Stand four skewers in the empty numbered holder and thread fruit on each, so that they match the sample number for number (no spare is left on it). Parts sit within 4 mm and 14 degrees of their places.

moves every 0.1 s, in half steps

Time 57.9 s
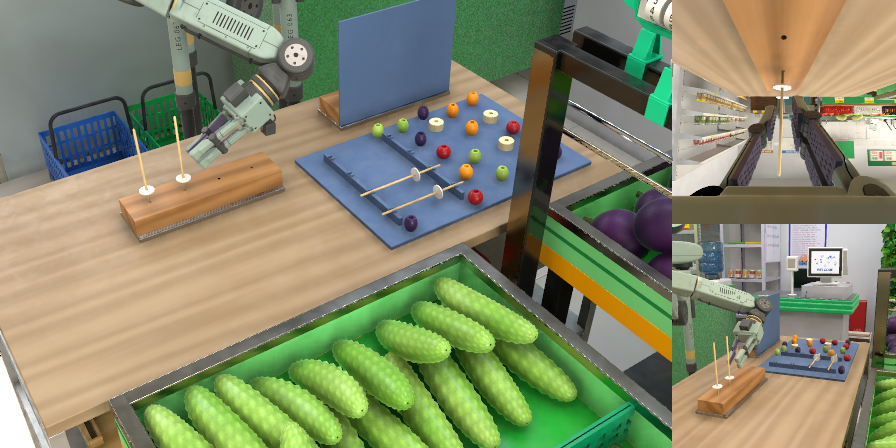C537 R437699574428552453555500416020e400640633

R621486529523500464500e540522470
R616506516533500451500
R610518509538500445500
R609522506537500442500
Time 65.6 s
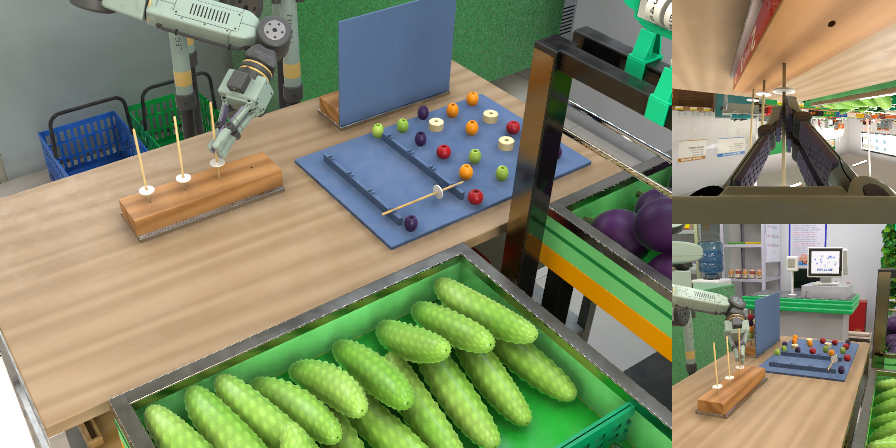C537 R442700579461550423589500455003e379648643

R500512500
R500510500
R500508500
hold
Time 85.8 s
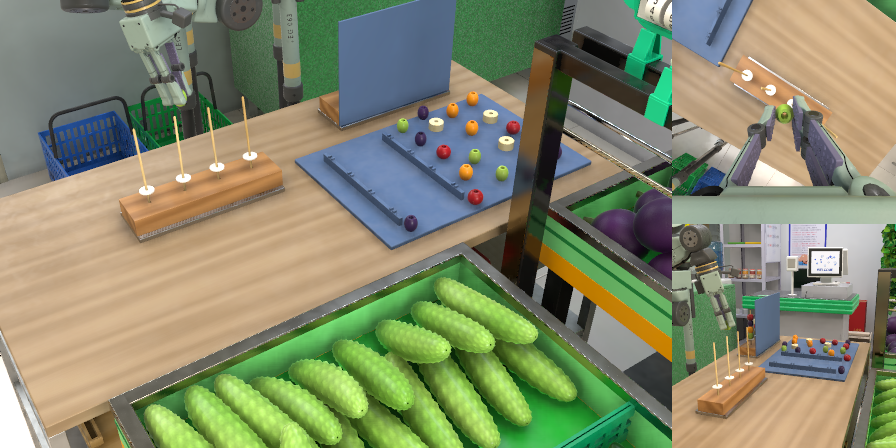C537 R425669572527596488456501410021e371652650

R390504438499508502500
R407506448
R434506461
R463502476
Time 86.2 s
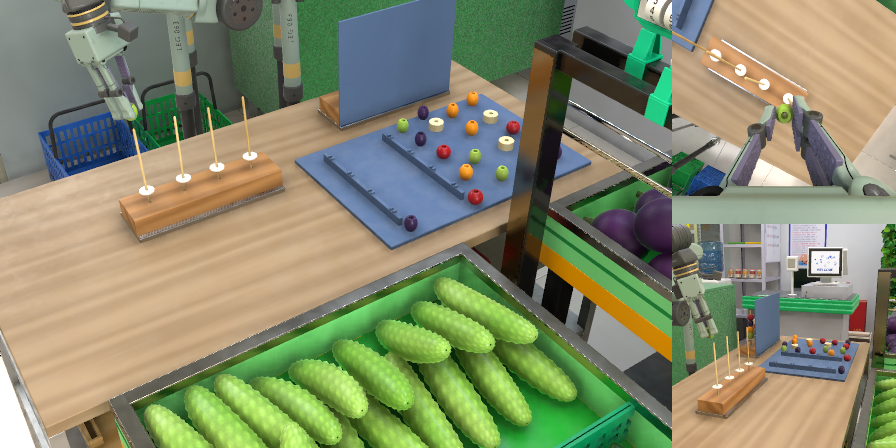C537 R407670562526596487454501411021e372653648

R483502490
R495500496
hold
hold
hold
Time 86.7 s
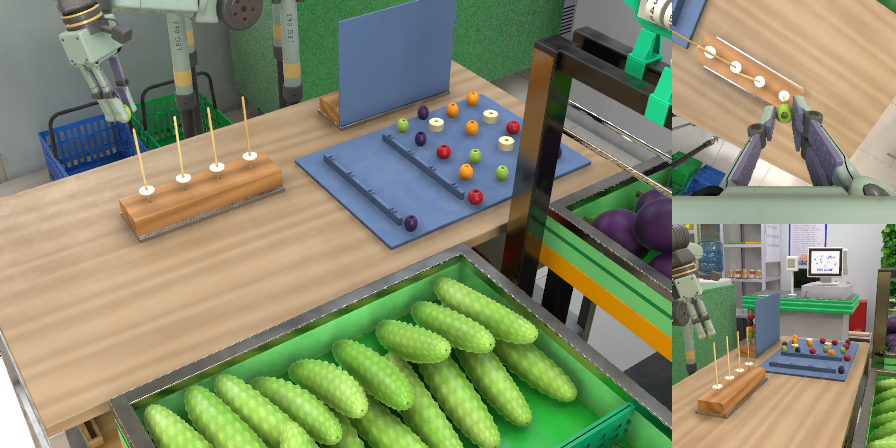C537 R405670561526596487454500411021e372653647

hold
R511502494
R520504489
R518508489
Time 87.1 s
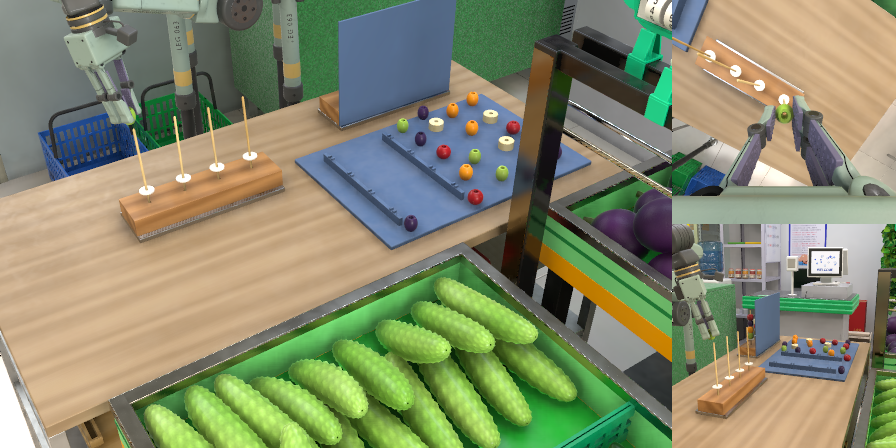C537 R408670560526596487454500411021e373653646

R510512492
R503522497
R503534499
R500558500
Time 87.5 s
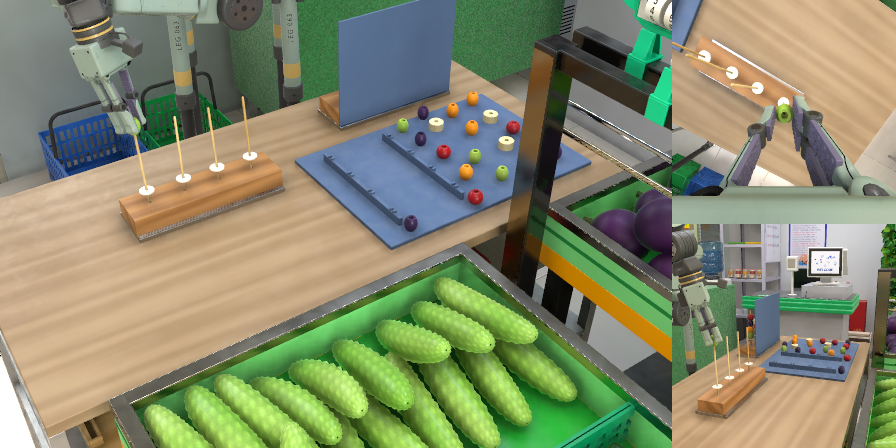C537 R409676559525596487454500411021e373655646

R500580500
R503588499
R503588499
R502588501
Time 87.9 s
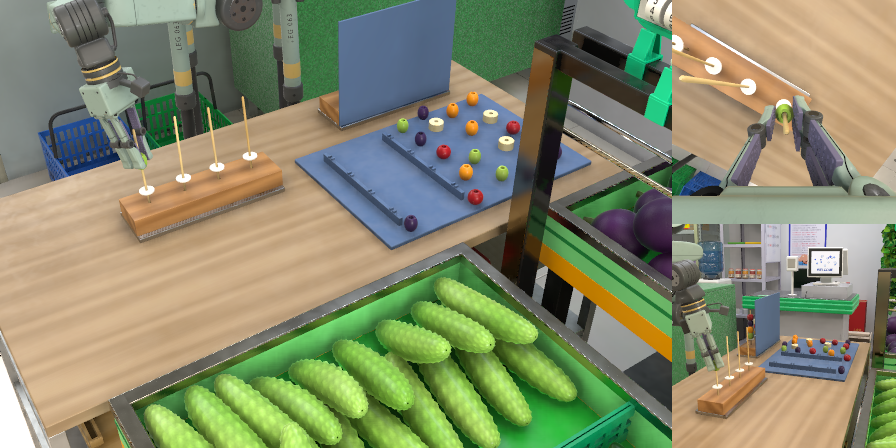C537 R410695559525596487454500411021e368665648

R502584501
R500554500
R500524500498500499516
hold
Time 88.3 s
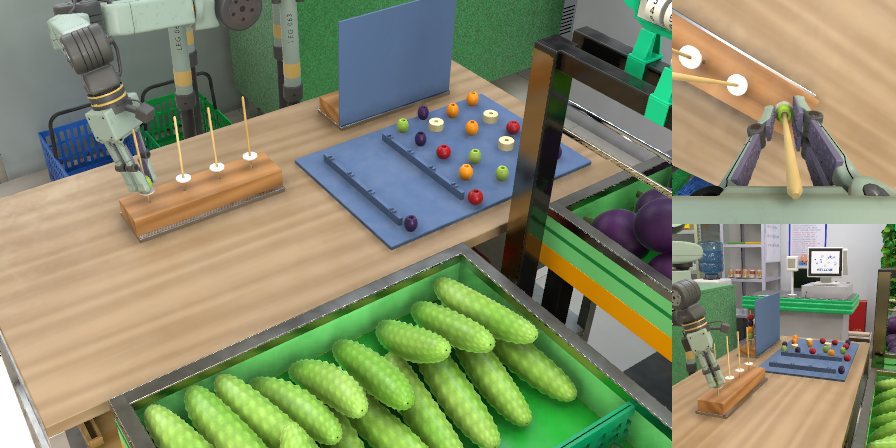C537 R410705559526596486454500411024e365672649

hold
R500500500
hold
hold
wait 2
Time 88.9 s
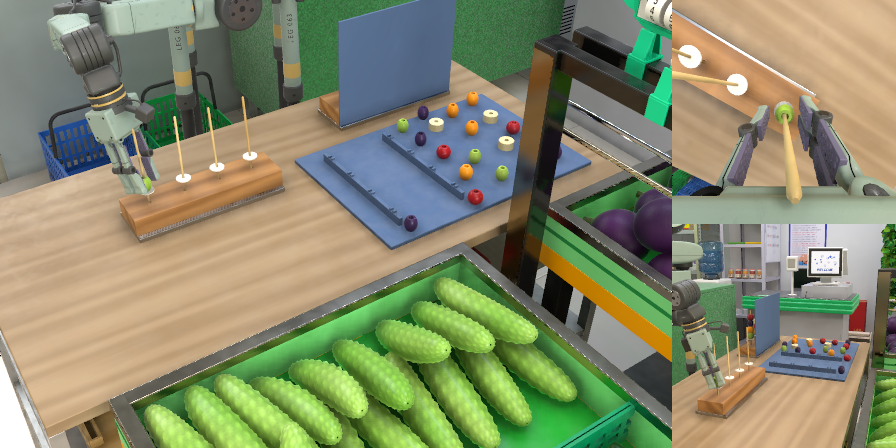C537 R410705559526596486454500411037e365672649

R500474500
R500442500
R500402500
R503376499
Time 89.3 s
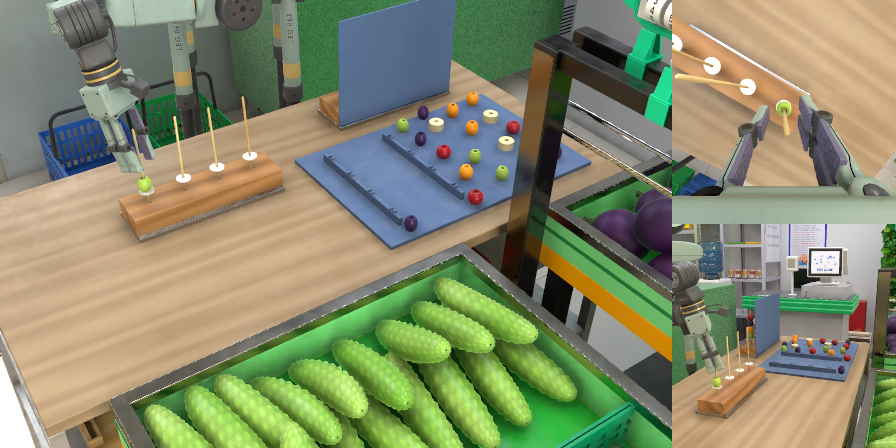C537 R410690559526596486454500411037e367665648

R514368502
R534376507
R574406516502504501500
R610444524502506501500
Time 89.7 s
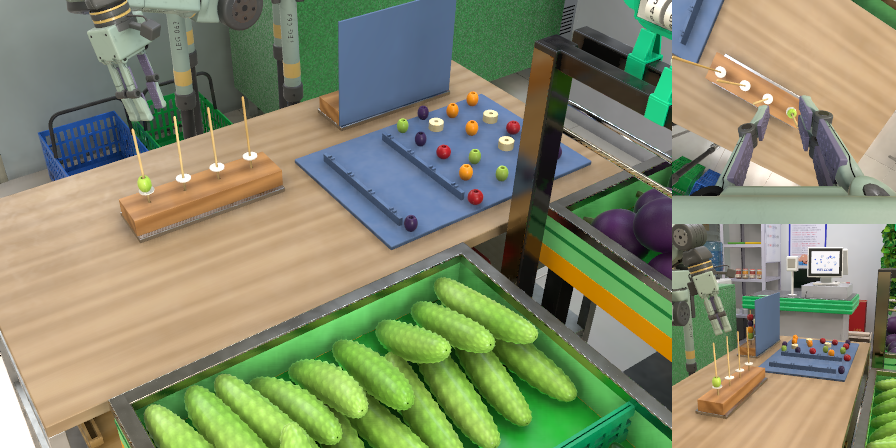C537 R420667561526596486452500412037e375651645

R631484527500510500500
R634508529500514500500
R634526529500516500500
R634534529500516500500
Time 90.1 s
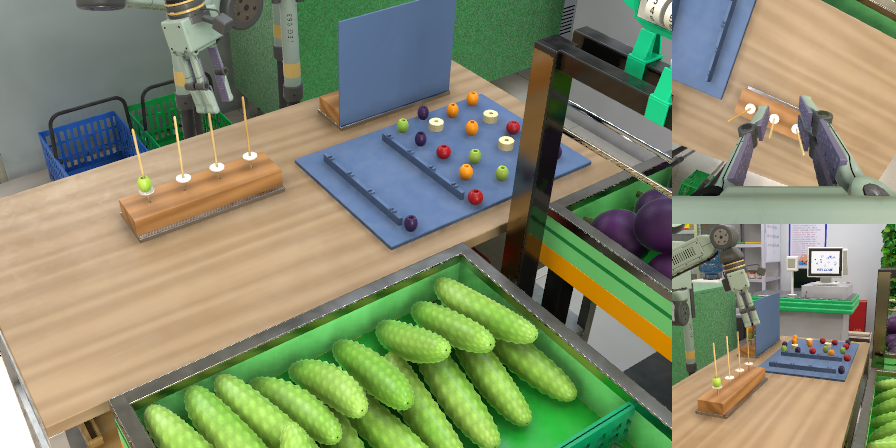C537 R449669567523596484443500418037e381648641

R632538528500516500500
R631540527501516498500
R628542528501516498500e556508460
R631546527501516498500e565524450
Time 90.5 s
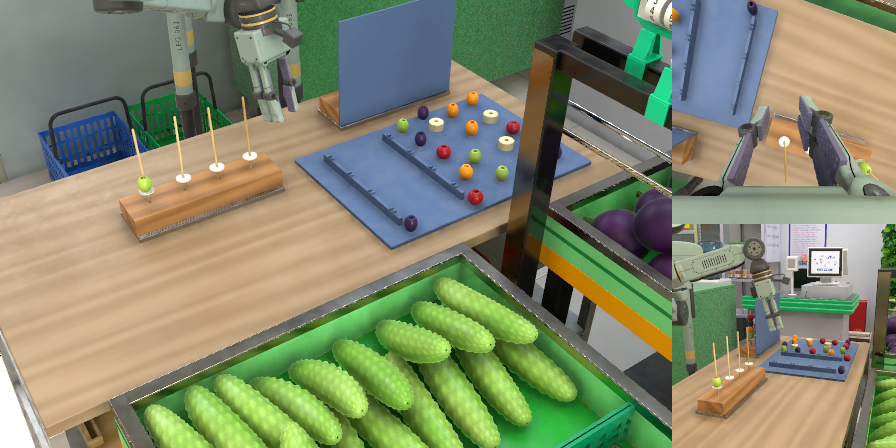C537 R477677573521596482434500425037e392647634

R631548527498516499500e573520452
R626546527498516499500
R625546529499516497500
R628548528499516497500
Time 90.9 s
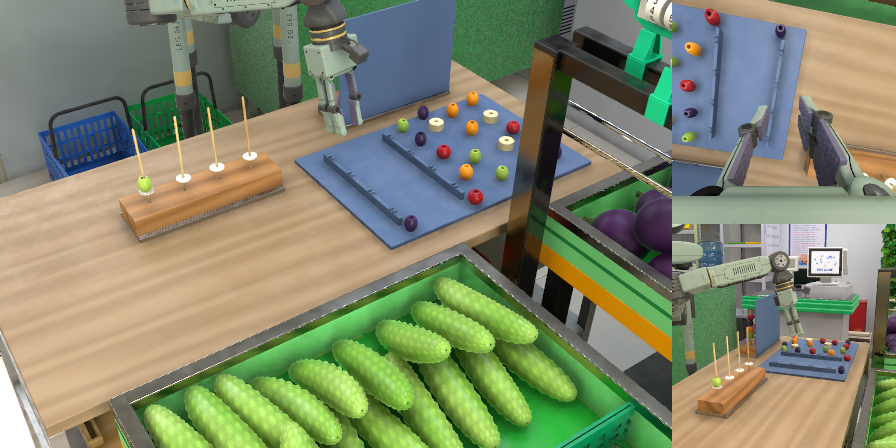C537 R504688579519596479425500433037e409649625

R624550526498516499500
R628550528498516499500
R625548525498516499500
R629550526499514497500
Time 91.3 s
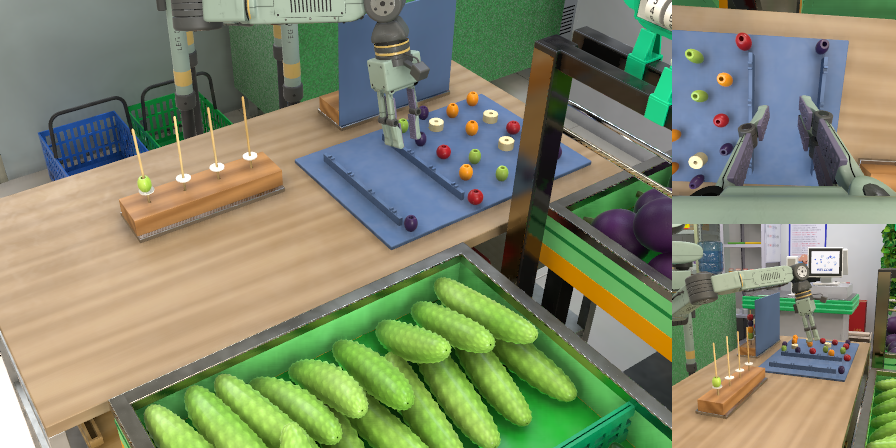C537 R531698584516596477418500443037e431650621

R624548526499510497500
R621546525499506497500
R600540522498504499500
R577530515
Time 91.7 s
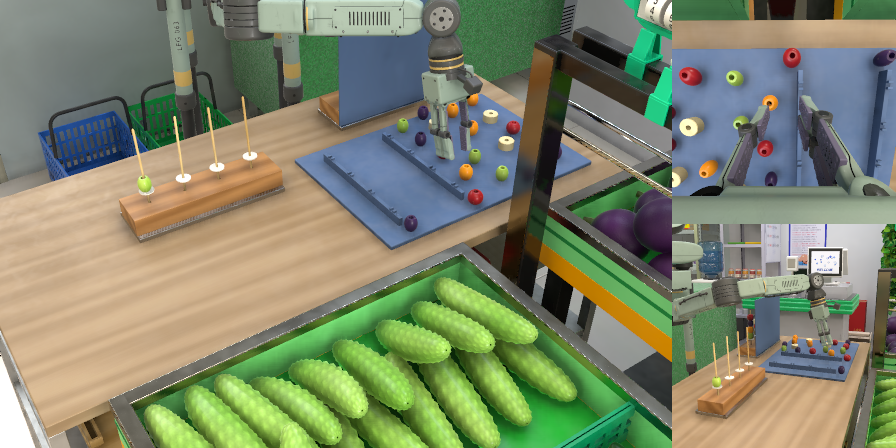C537 R555708589515596476415500447037e455654621

R545516507
R519508502
hold
hold
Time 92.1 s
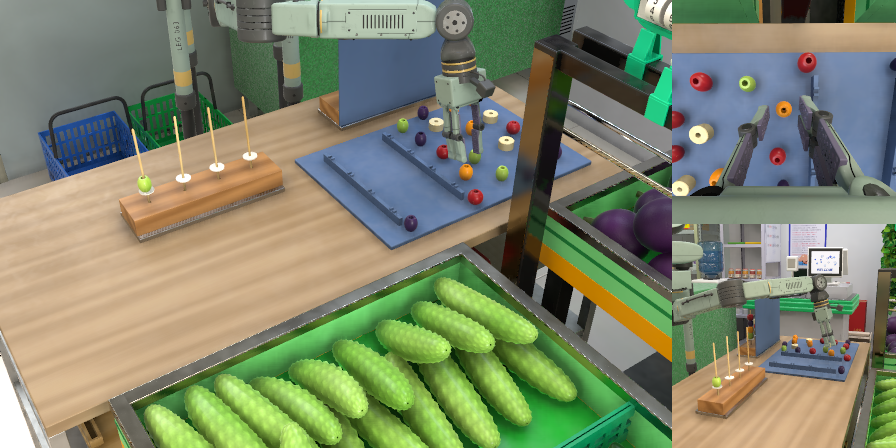C537 R559709590515596475415500447037e461656622

hold
hold
hold
R500518500
R500536500
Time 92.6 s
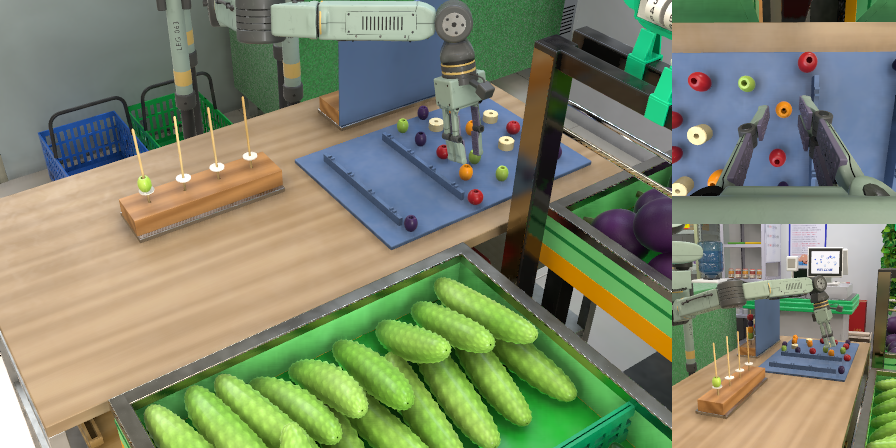C537 R559711590515596475416500446037e461656622

R500544500
R500540500
R500528500
R500516500500500500484
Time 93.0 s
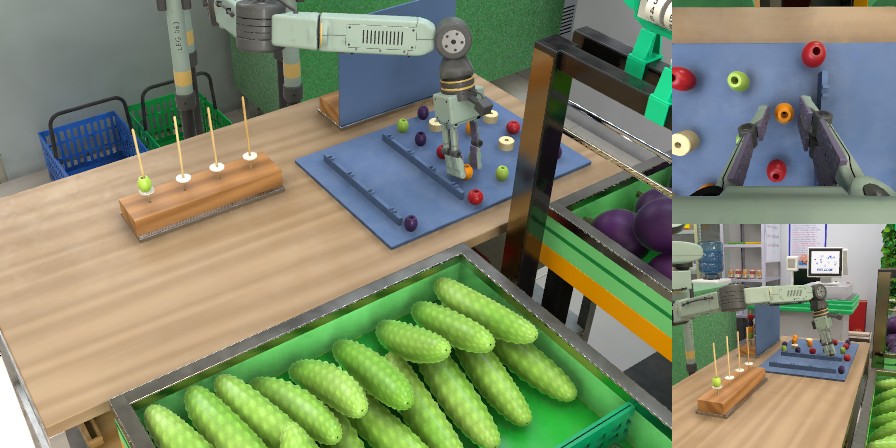C537 R559719590515596475415500447037e461660621

R498510499
R500508500
R500506500
hold
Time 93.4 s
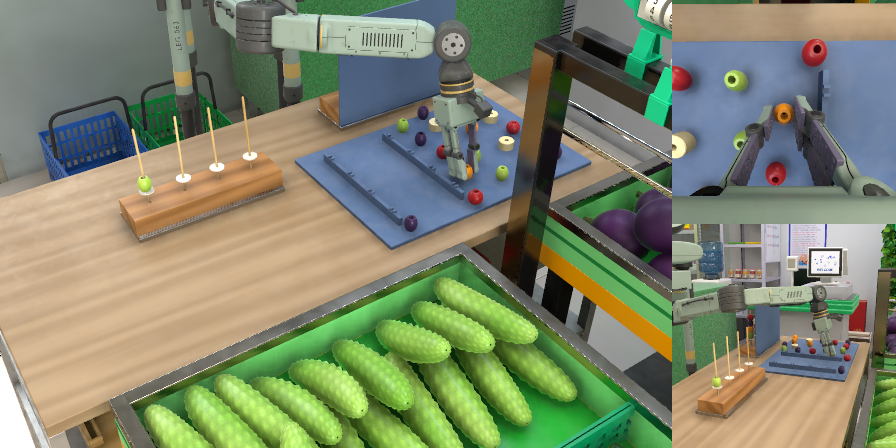C537 R559720590515596475415500447025e461661620

hold
R500504500500500500496
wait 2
R499478502
R496450500
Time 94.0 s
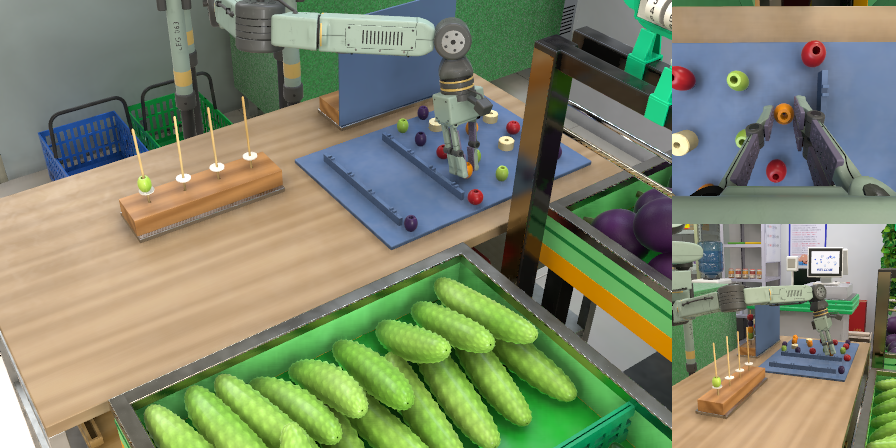C537 R559717590515596475415500447024e460660621

R478416496
R452400493
R419412489
R392438486e402486488
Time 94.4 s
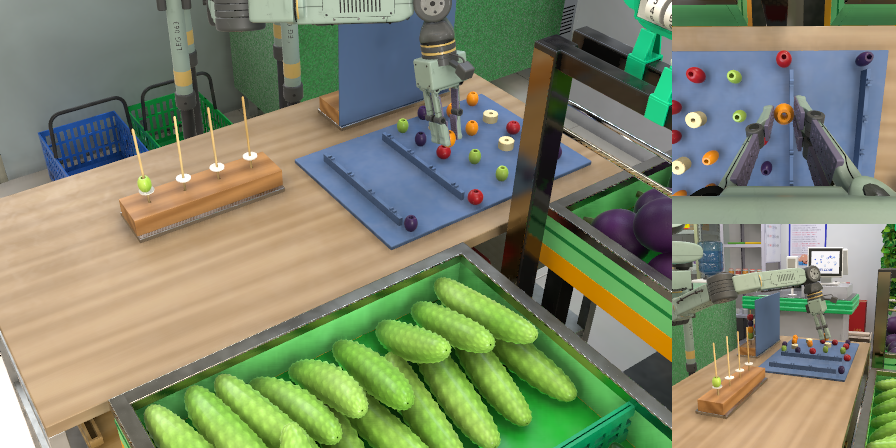C537 R546698589516595475415500447024e451650621

R378452483e388506486
R372456481502500501500e385502496
R373456484e388490508
R375458484e394488515
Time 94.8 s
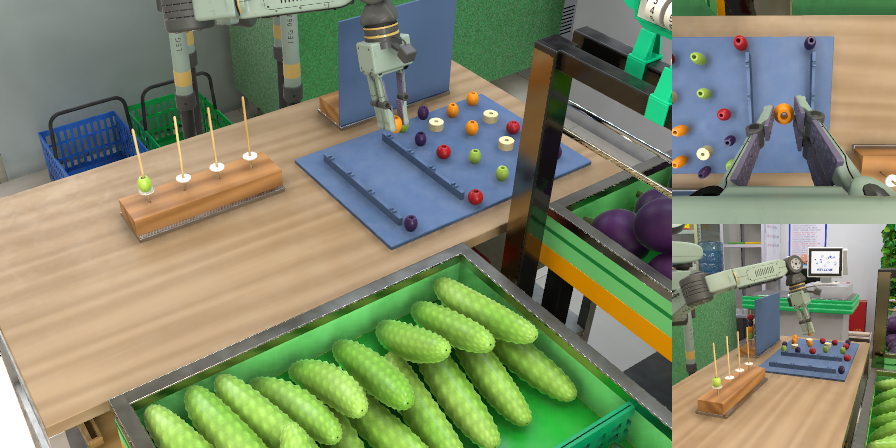C537 R520689585516595475416500446024e427650621

R371458483
R375460484
R373462484
R371462483
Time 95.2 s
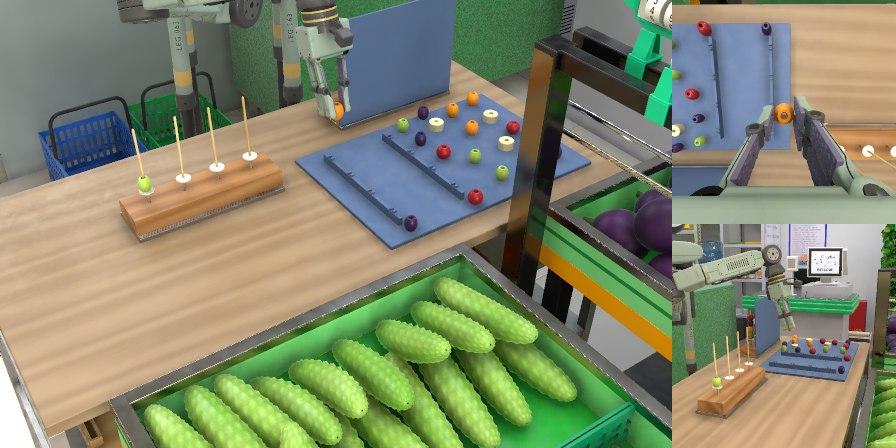C537 R493680582516595475416500446024e404648627

R371464483
R370466482
R371470483e426514541
R368472481e428512546
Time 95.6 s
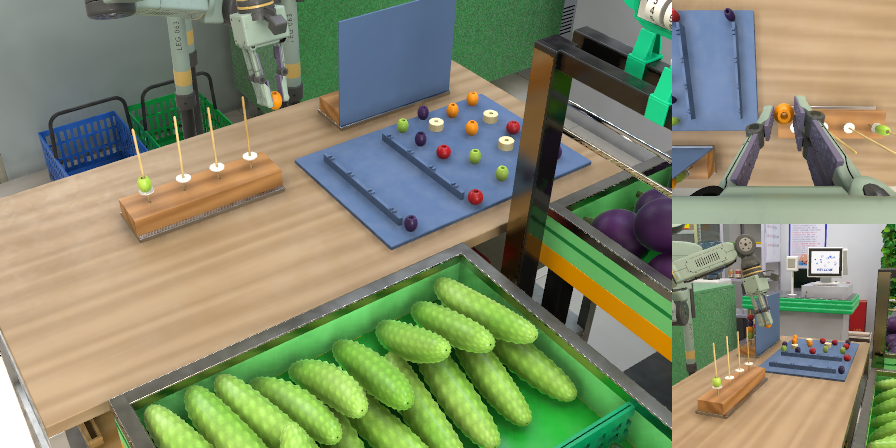C537 R465673579516595475416500446024e386650636

R370476482e434502553
R370480482
R369486484
R373494484
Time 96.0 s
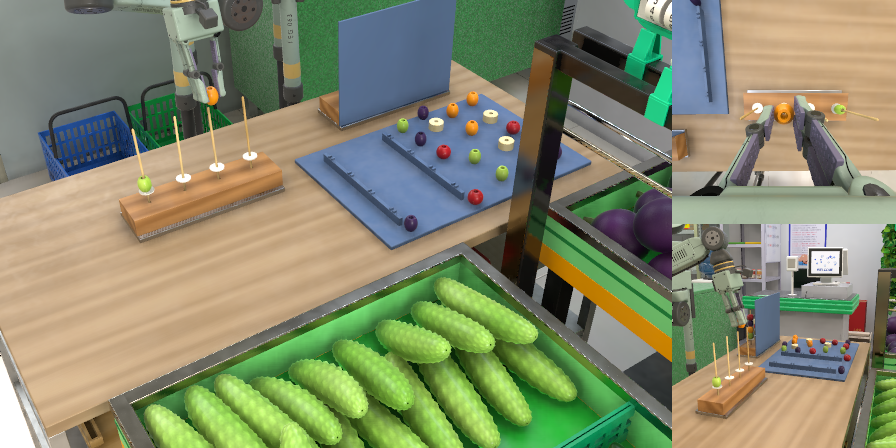C537 R438669576516595475416500446024e373651647

R394500486
R425504490
R459504492
R482502496
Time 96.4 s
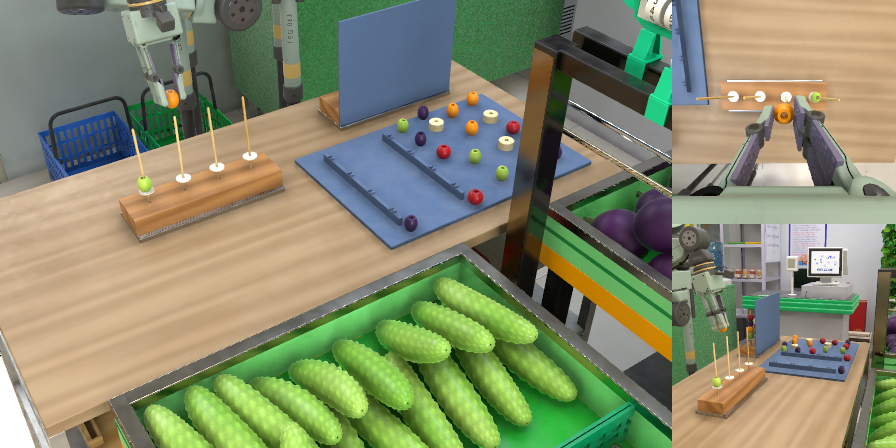C537 R424669574516596475416500446024e367654653

hold
hold
hold
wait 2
R504502491
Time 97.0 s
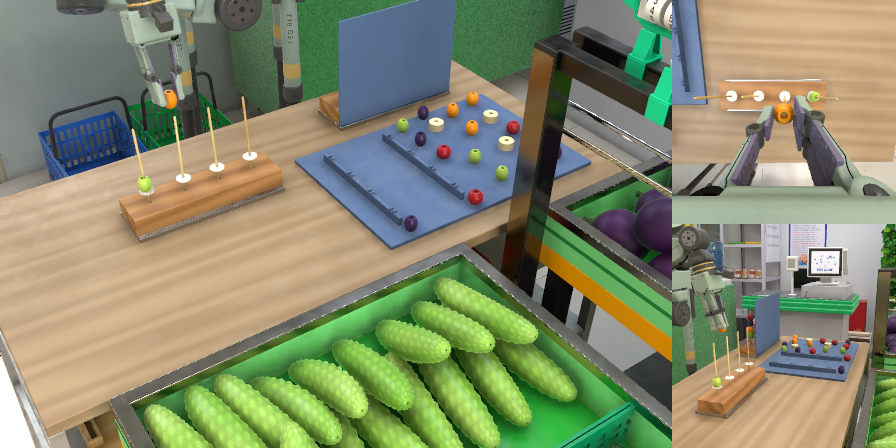C537 R423669574516596475416500446024e367654653

R511504481
R511508481
R506512487
R503522495
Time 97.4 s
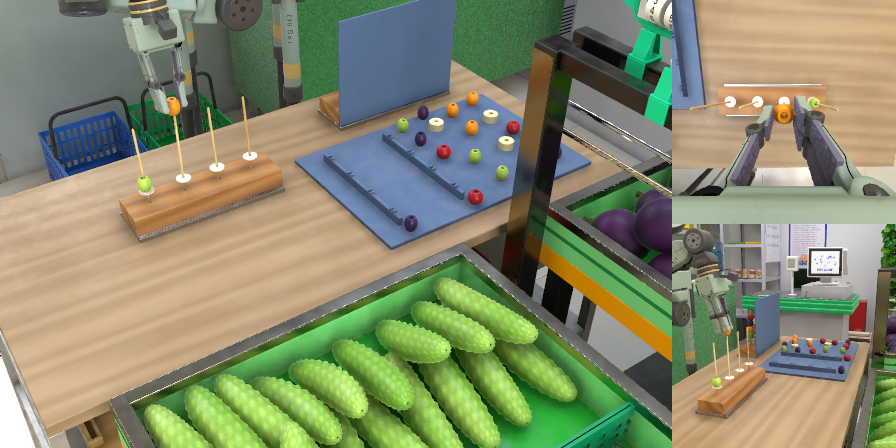C537 R425671570516596475416500446024e369654651

R501534498
R500558500
R501578498
R501588498
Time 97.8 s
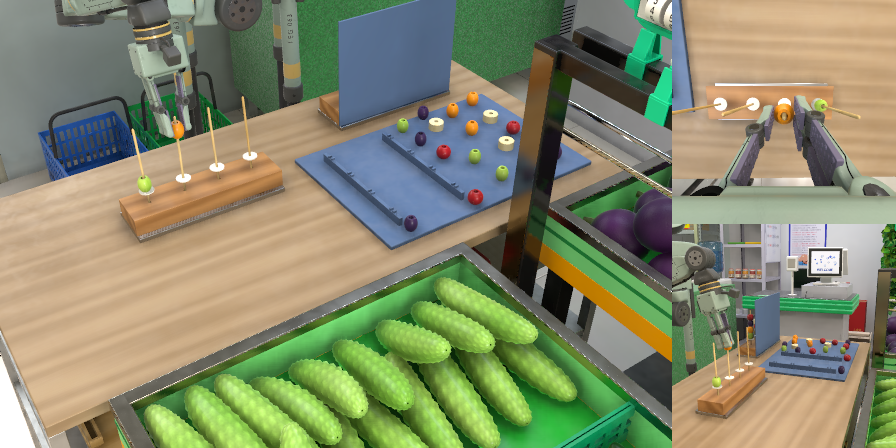C537 R425685570516596475416500446024e366661651

R499588497
R501588498
R501582498
R500554500
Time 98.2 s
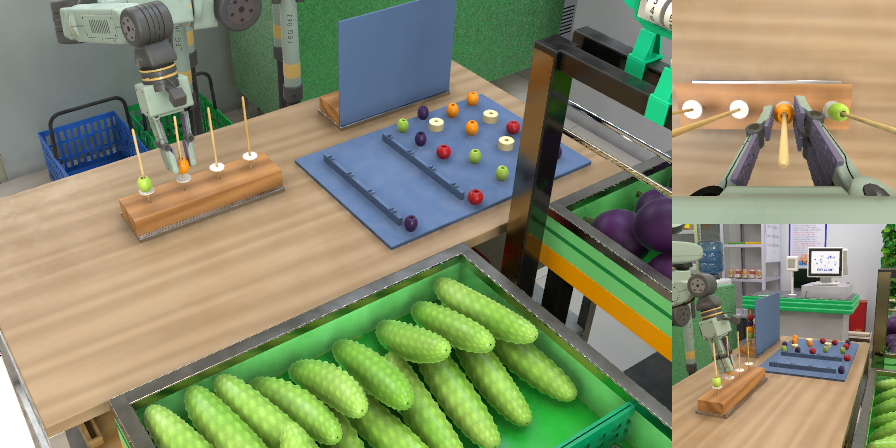C537 R425703569516596475416500447024e363670653

R500524500500500500514
hold
R500502500
hold
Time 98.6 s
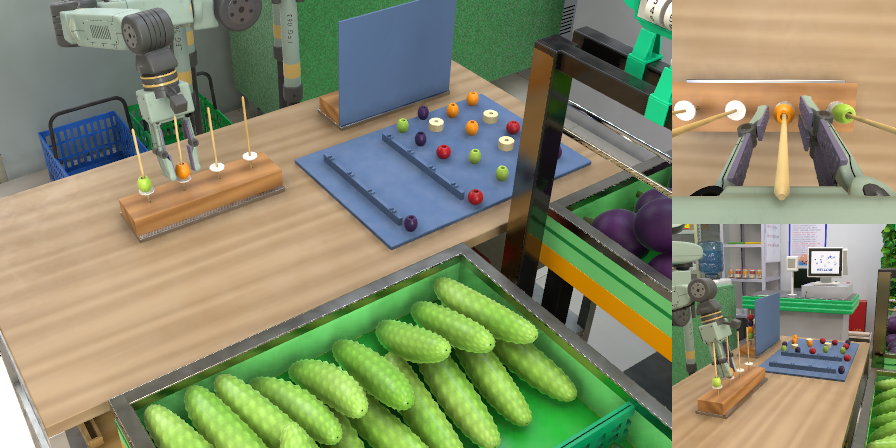C537 R425705569516596475416500446039e362672653

hold
hold
R500472500
R500438500
R500398500e518452489
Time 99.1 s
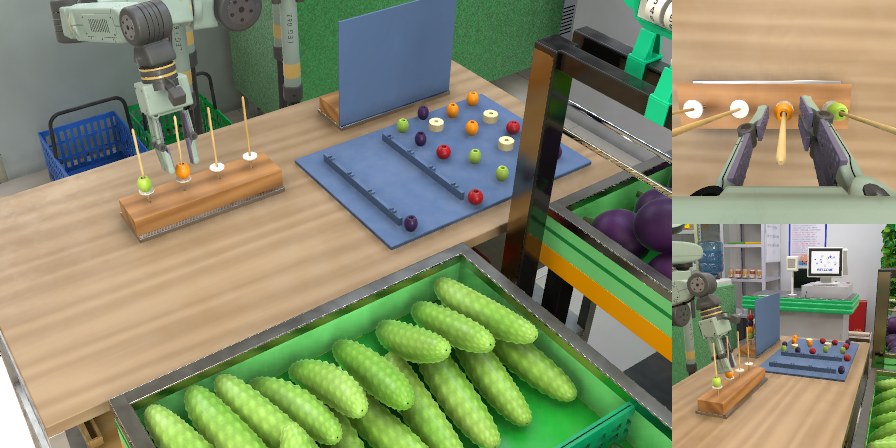C537 R425698569516596475416500446039e363669652

R502374501
R511368505
R525380512502502501505
R562418533506504501500
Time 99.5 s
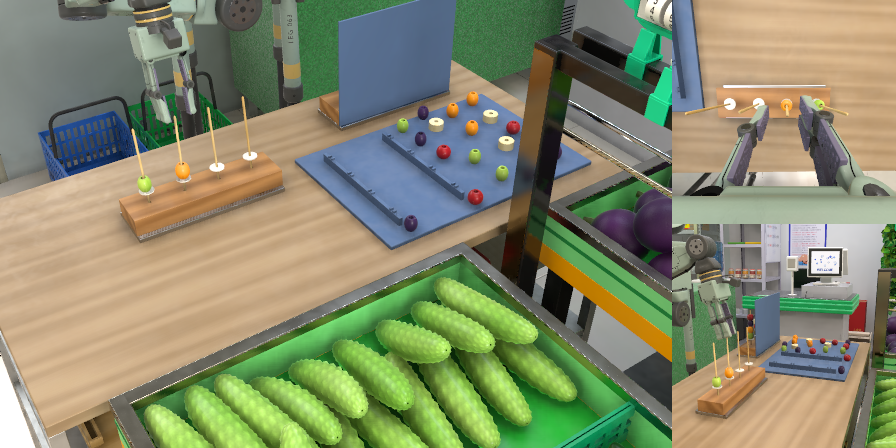C537 R428672571516596475415500447039e370655650

R597462551508506502500
R618496563513510501500
R623512568517514501500
R623524568521516503500
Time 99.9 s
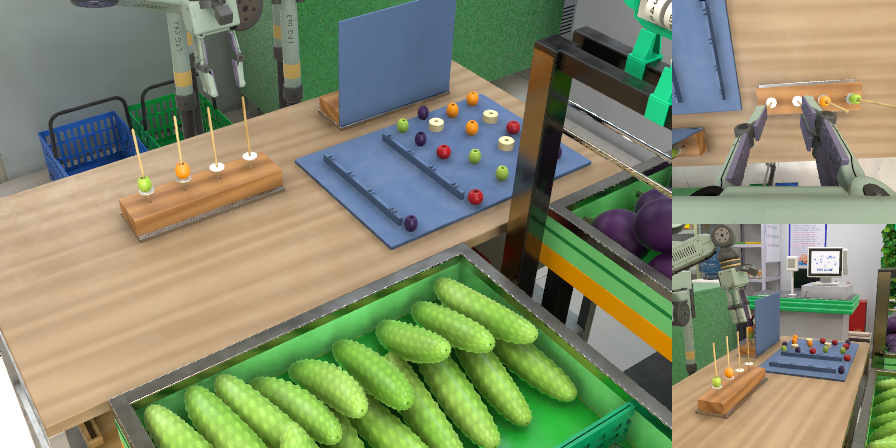C537 R447668581514597481412503452044e379646645

R624530566522516504500
R622534565522516504500
R623538568522518504500
R618542565520518505500
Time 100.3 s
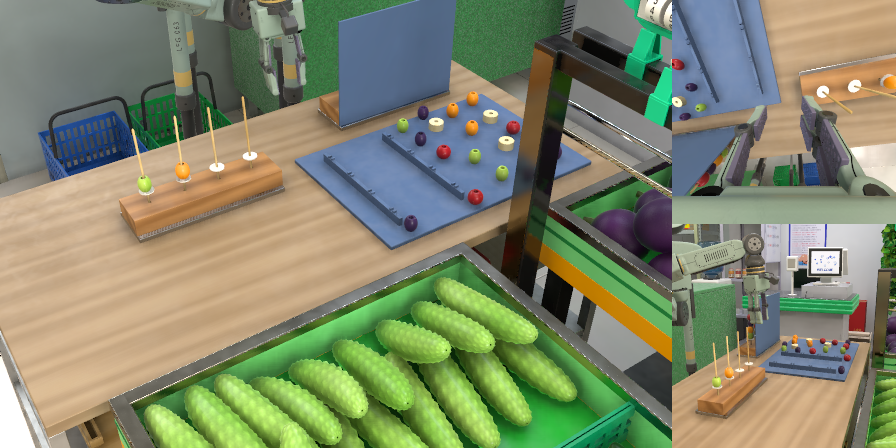C537 R474674595509600496407507464044e394641636

R619546566520518505500e589500455
R620548564520518505500e596528445
R618552563521516507500e604538447
R618556565521516507500e607532459
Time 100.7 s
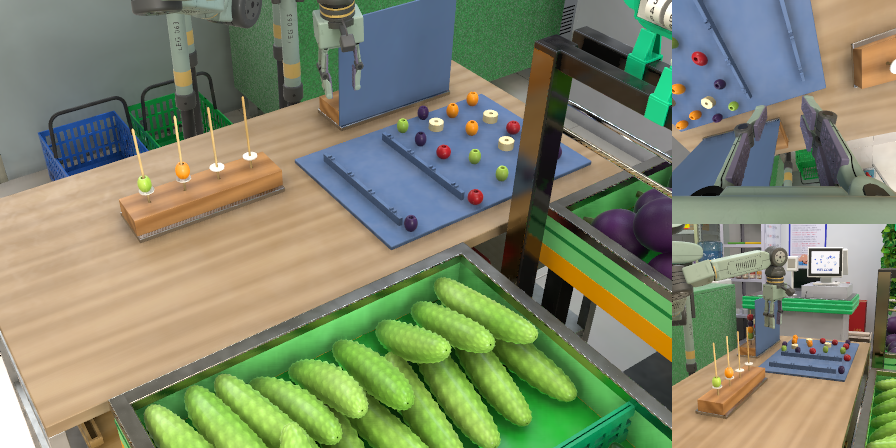C537 R499684609505599510403507478044e415645625

R618556565519518507500
R616556564519518507500
R613556561516516508500
R615560562513512506500
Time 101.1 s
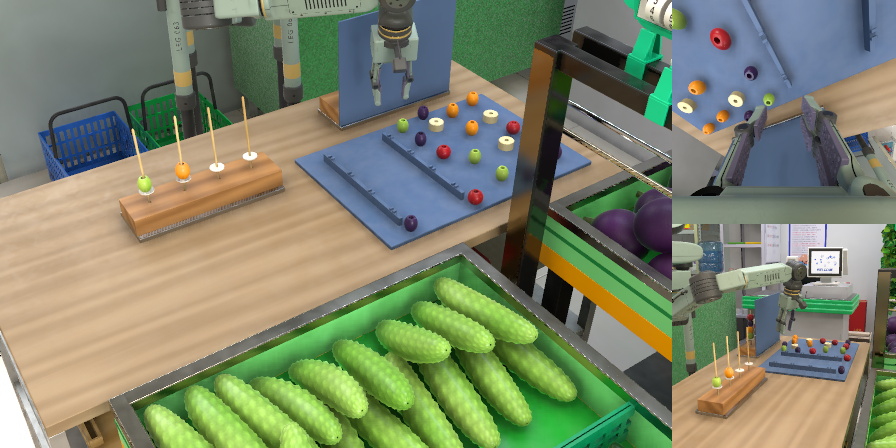C537 R527697624499597525400501492044e438650621

R612560558509508504500
R595550548
R571538537501502498500
R539520520
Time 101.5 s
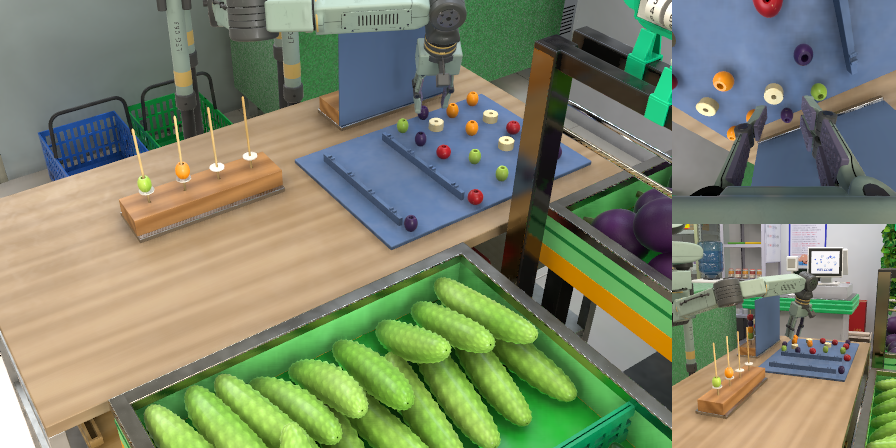C537 R547708634497596529400499496044e458655622

R518510508
R507502499
hold
hold
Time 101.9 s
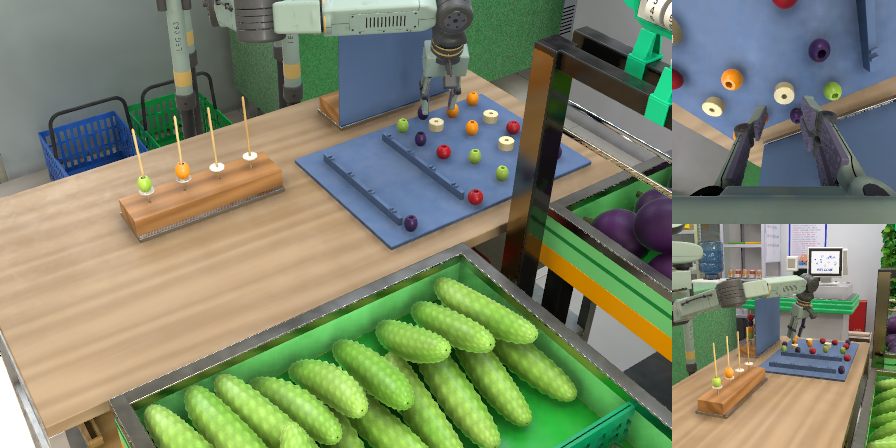C537 R550709635498596529400500496044e460656622

hold
hold
R500518500
R502536501
R500544500
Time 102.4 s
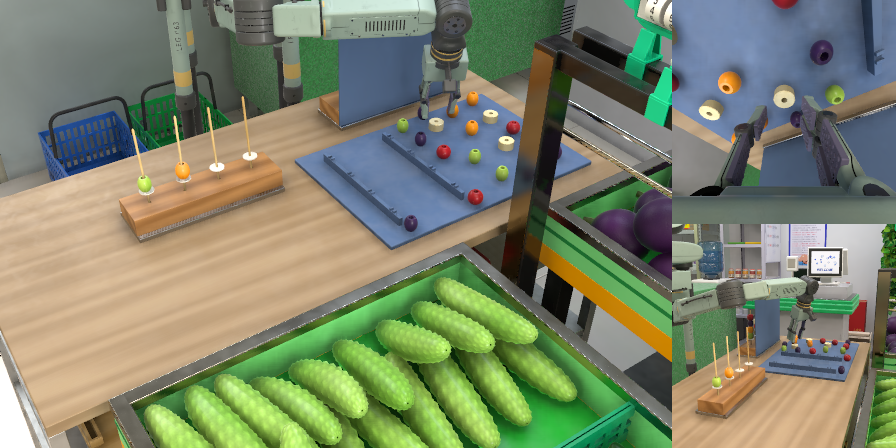C537 R550713636498596529400500496044e460657621

R500538500
R499528502
R500518500500500500483
R500510500
